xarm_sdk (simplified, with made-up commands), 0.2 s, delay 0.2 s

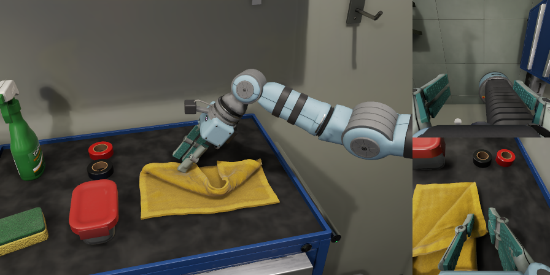R 562 -598 988, 58 -15 -80, -15 -99 8, 29. L 551 213 951, 0 0 -100, 0 -100 0, 120. Camera 651 81 1496, -17 -82 -55, -98 21 -2
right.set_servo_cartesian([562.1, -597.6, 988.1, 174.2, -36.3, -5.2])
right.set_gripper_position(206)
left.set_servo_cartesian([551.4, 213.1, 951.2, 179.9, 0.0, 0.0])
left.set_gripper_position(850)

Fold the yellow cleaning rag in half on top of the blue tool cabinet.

right.set_servo_cartesian([564.2, -590.6, 982.8, 167.1, -35.3, -1.1])
right.set_gripper_position(103)
left.set_servo_cartesian([552.0, 212.0, 951.0, 180.0, 0.0, 0.0])
